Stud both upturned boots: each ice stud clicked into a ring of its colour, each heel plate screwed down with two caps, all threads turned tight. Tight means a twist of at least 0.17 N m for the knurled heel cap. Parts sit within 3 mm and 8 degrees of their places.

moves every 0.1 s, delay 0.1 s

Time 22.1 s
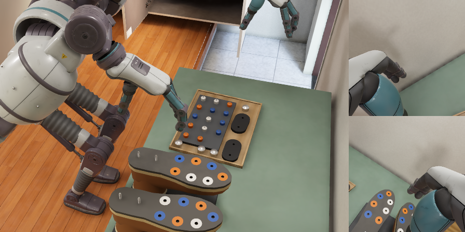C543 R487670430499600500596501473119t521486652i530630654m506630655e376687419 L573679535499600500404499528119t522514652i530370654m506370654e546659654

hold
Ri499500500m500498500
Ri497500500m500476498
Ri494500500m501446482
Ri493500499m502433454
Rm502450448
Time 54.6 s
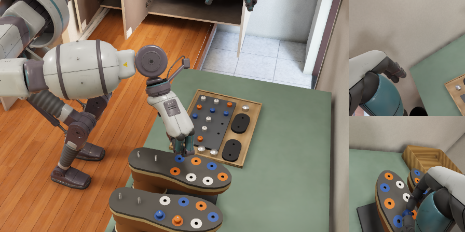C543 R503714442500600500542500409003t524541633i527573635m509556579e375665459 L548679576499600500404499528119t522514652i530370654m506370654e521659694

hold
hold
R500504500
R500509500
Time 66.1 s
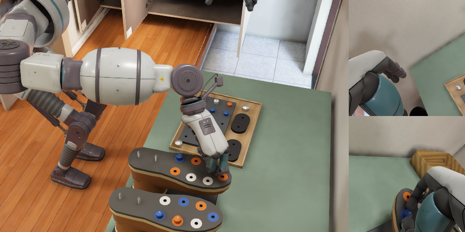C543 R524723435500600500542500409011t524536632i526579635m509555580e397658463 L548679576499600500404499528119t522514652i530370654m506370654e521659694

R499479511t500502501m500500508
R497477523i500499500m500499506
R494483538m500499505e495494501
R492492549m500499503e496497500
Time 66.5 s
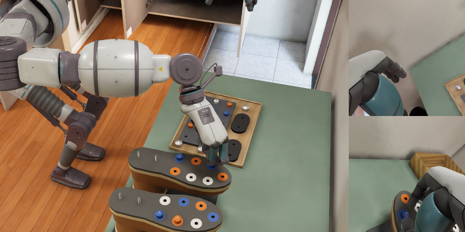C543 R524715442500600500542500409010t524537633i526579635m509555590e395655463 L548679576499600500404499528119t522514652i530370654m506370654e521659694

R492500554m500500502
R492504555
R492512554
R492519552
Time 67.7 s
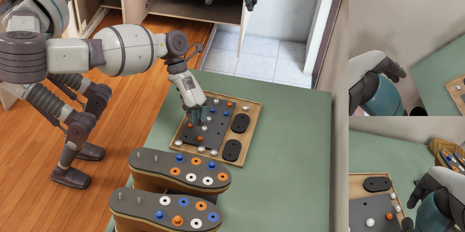C543 R515743501500600499542499409009t524537634i526579635m509554592e411654467 L548679576499600500404499528119t522514652i530370654m506370654e521659694

R497524523e518507504
R498514515
R499506507
hold
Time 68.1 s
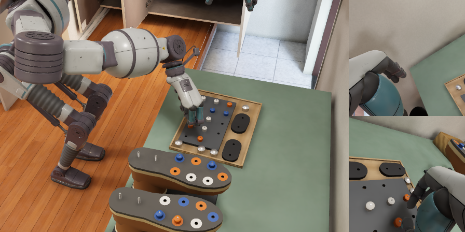C543 R514752510500600500542500409009t524537634i526579635m509554592e417656469 L548679576499600500404499528119t522514652i530370654m506370654e521659694

hold
hold
R500506499
R500512499
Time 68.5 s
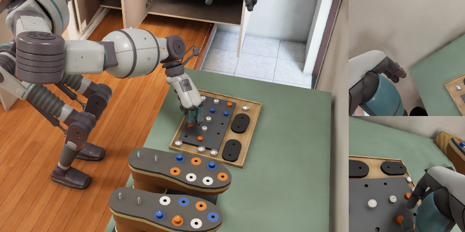C543 R514753510500600500542500409009t524537634i526579635m509554592e417656469 L548679576499600500404499528119t522514652i530370654m506370654e521659694

R500516499
R500517500t500501500i500499500
R500515500t500505500i500495500
R500511500
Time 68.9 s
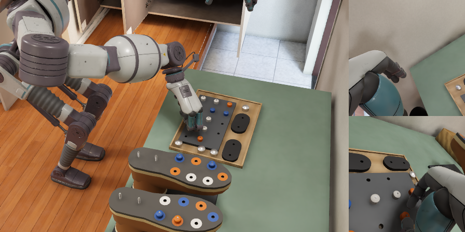C543 R514759510500600500542500409008t524538634i526578635m509554592e420659469 L548679576499600500404499528119t522514652i530370654m506370654e521659694

R500506500i500495500
Rt500498500i500495500
Rt500499499i500499499
Rt501502498i501496498m500500498
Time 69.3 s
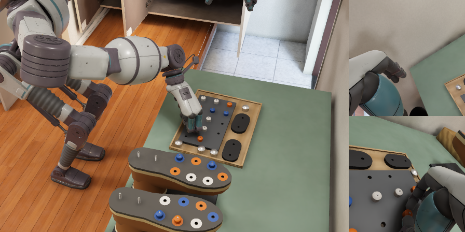C543 R514760510500600500542500409004t524539633i527573635m509554592e420659469 L548679576499600500404499528119t522514652i530370654m506370654e521659694

Rt501508497i501495497m500499496
Ri501494497
Rt501508497i501493497m500500496
Rm500500496
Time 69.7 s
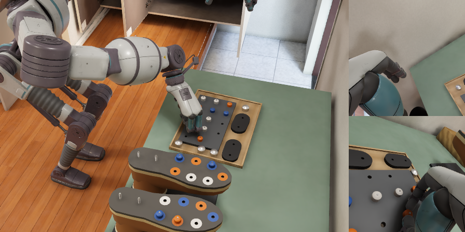C543 R514761510500600500542500409002t524541632i527573635m509554588e420659469 L548679576499600500404499528119t522514652i530370654m506370654e521659694

Rm500500496
Rt501508498m500500496
Rm500500496
hold
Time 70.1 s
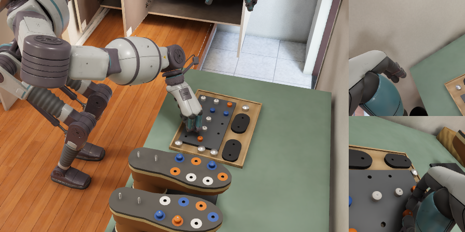C543 R514761510500600500542500409002t524541633i527573635m509554583e420659469 L548679576499600500404499528119t522514652i530370654m506370654e521659694

Rm500500497
R500500499
R500496499m500501498
R500490499
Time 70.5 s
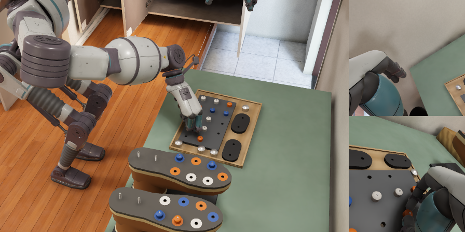C543 R514760510500600500542500409002t524541633i527573635m509554580e420659469 L548679576499600500404499528119t522514652i530370654m506370654e521659694

R500479498
R500469494m500501499
R500463482
R501460469e470497491
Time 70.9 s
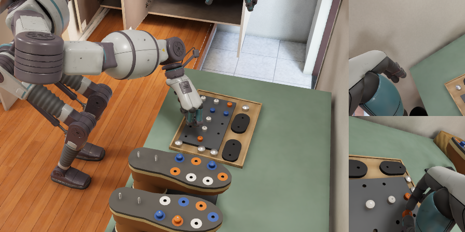C543 R514749506500600500542500409003t524542633i527573635m509556579e414655468 L548679576499600500404499528119t522514652i530370654m506370654e521659694

R500459463e466498490
R500459461e468497492
R501459462e472497494
R501459462
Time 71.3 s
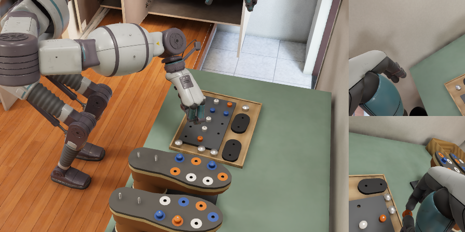C543 R514731490500600500542500409003t524542633i527573635m509556579e400654464 L548679576499600500404499528119t522514652i530370654m506370654e521659694

R501461460
R501464458
R500471453
R501478449
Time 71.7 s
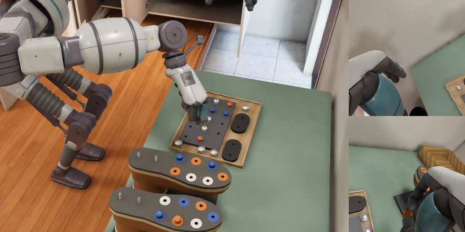C543 R514716472500600500542500409003t524542633i527573635m509556579e392654463 L548679576499600500404499528119t522514652i530370654m506370654e521659694

R501488446e487510495
R501496446e490512495
R501502448
R501504454
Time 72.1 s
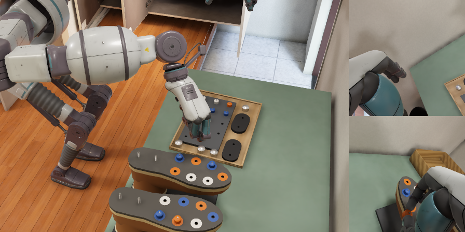C543 R514713450499600501542501409003t524542633i527573635m509556579e387658461 L548679576499600500404499528119t522514652i530370654m506370654e521659694

R501503467
R500503480
R500502491
R500501497
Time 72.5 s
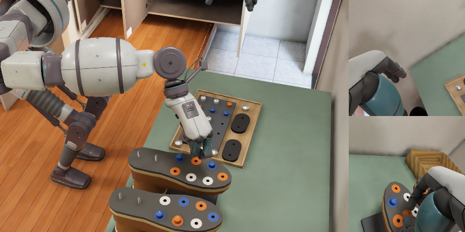C543 R514714440500600501542501409003t524542633i527573635m509556579e386659461 L548679576499600500404499528119t522514652i530370654m506370654e521659694

hold
hold
R500507501
R500513501
R500518500
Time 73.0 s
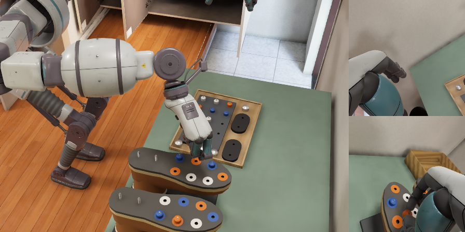C543 R514716440500600500542500409003t524542633i527573635m509556579e386660461 L548679576499600500404499528119t522514652i530370654m506370654e521659694

R501518500
R500515500
R500511500
hold
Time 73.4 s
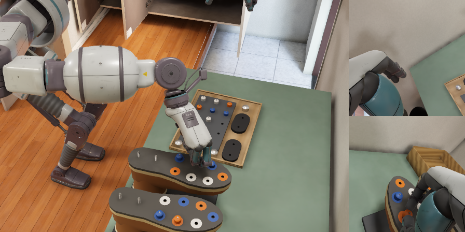C543 R514723440500600500542500409003t524542633i527573635m509556579e387661460 L548679576499600500404499528119t522514652i530370654m506370654e521659694

hold
R500500500
hold
Rt502505498i501494497
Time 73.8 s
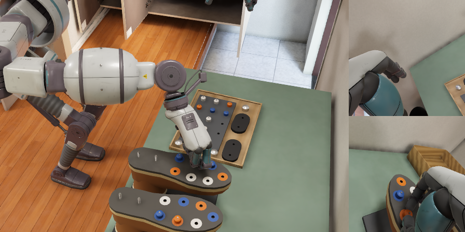C543 R514723440500600500542500409003t524542633i527573635m509556579e387661460 L548679576499600500404499528119t522514652i530370654m506370654e521659694

Rt500502499i500498499
R500499500t500499500i500501500
hold
Rt500499500i500501500
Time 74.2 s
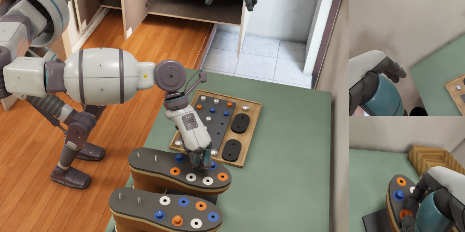C543 R514723440500600500542500409004t524540633i527575635m509556579e387661460 L548679576499600500404499528119t522514652i530370654m506370654e521659694

Rt500499500i500501500
Rt500497500i500503500
Rt500495500i499506500m500499504
R500499501i499505500m500500507
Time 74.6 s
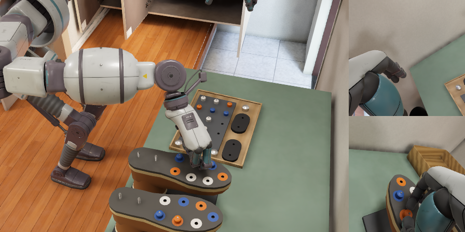C543 R514723440500600500542500409007t523539633i527577635m509556579e387661460 L548679576499600500404499528119t522514652i530370654m506370654e521659694

R500494501t500498500m500500507
R500488502t501501500i500499500m500500508
R501481510500498500500m500499506
R502477521500497500500m500499506e499496501
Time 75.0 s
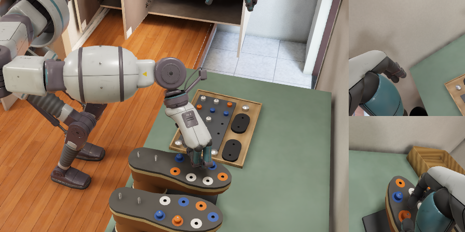C543 R514720440500600500542500409011t524536633i526580635m509555588e386660461 L548679576499600500404499528119t522514652i530370654m506370654e521659694

R504482536500495500500t500501500
R506494547500493500500
R507502552500492500500
R506509551500492500500
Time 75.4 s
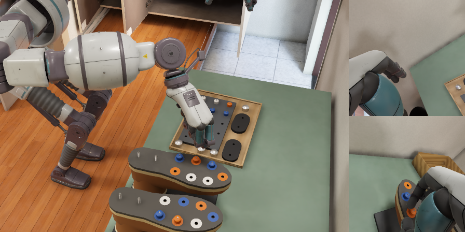C543 R516714456500600500549499413009t524537633i526579635m509554593e388657462 L548679576499600500404499528119t522514652i530370654m506370654e521659694

R506518547501491501500
R505528543501490501500
R505537537501491500500e510508499
R504543531501492500500e510512498
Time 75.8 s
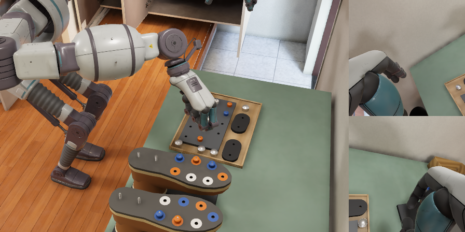C543 R519723476500600499561500420009t524537633i526579635m509554593e393657462 L548679576499600500404499528119t522514652i530370654m506370654e521659694

R504546527501492500500
R504545526500492499500
R503541525500492499500
R502536522501493500500
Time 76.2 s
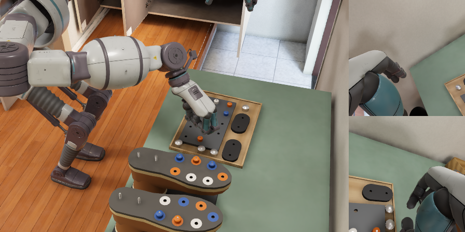C543 R521742488500600499569499428009t524537633i526579635m509554593e399661462 L548679576499600500404499528119t522514652i530370654m506370654e521659694

R502526515501495500500
R501516509
R500508504
R500502501500499500500
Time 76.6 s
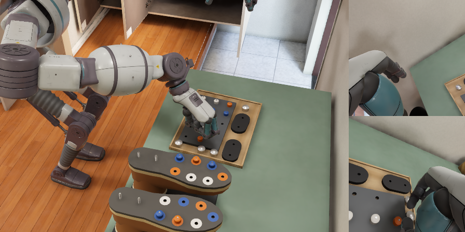C543 R521752494500600500573500432009t524537633i526579635m509554593e402662463 L548679576499600500404499528119t522514652i530370654m506370654e521659694

hold
hold
R500506500
R500512500
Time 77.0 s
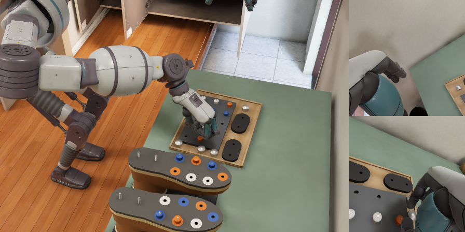C543 R521752494500600500574500433009t524537633i526579635m509554593e402662462 L548679576499600500404499528119t522514652i530370654m506370654e521659694

R500516500
R501517500i500498500
R501515500t500504500i501495500
R500511501
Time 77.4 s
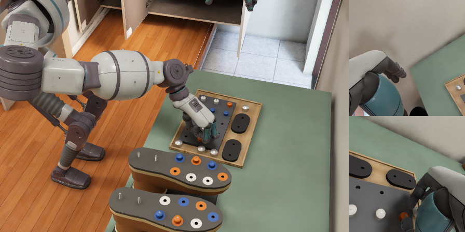C543 R522759494499600500574500433009t524537633i526578635m509554593e404664463 L548679576499600500404499528119t522514652i530370654m506370654e521659694

Rt500504500i501495500
Rt500499500i500495500
R500501500t500500499i500497499m500500499
Rt501504498i501496497m500500496e498505498
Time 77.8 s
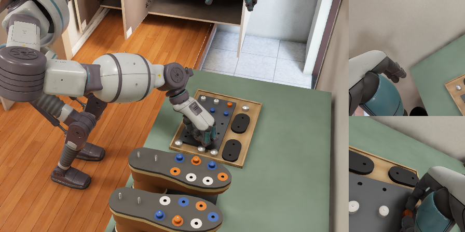C543 R521760494500600500574500433004t524539633i527573636m509554593e405664463 L548679576499600500404499528119t522514652i530370654m506370654e521659694

Rt501508496i501494496
Rm500500496
R500499500t501508497i501493497m500500496
R500495500m500500496
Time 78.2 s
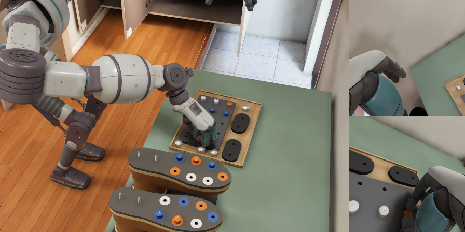C543 R522761494500600500574500433003t524540632i527573635m509554588e404666462 L548679576499600500404499528119t522514652i530370654m506370654e521659694

R500489500m500500496
R499478498m500500496
R498468495500501500500
R496460487500504500500m500500496
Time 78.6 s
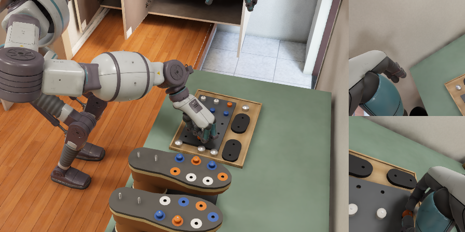C543 R521754493500600500574500433003t524541632i527573635m509554583e401663462 L548679576499600500404499528119t522514652i530370654m506370654e521659694

R493454479500506500500
R491451474500507500500
R491451473500507500500m500501498
R491452472500508500500e482495499
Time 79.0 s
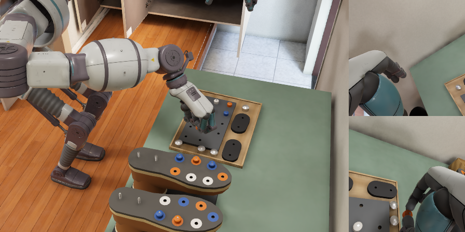C543 R518735484500600500568500426003t524541632i527573635m509554580e392659461 L548679576499600500404499528119t522514652i530370654m506370654e521659694

R490453470500508501500e483496499
R488460464500508501500e482500498
R486467457500508501500
R484480451500508501500
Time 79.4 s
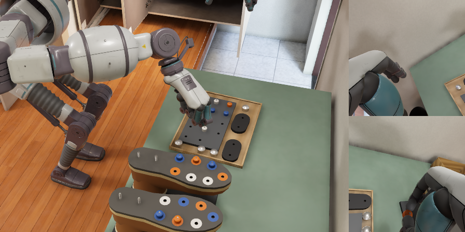C543 R514716471500600501559500419003t524541632i527573635m509555578e384659461 L548679576499600500404499528119t522514652i530370654m506370654e521659694

R483490448499508500500
R483499447499508500500
R483502447499507500500
R484504450499507500500
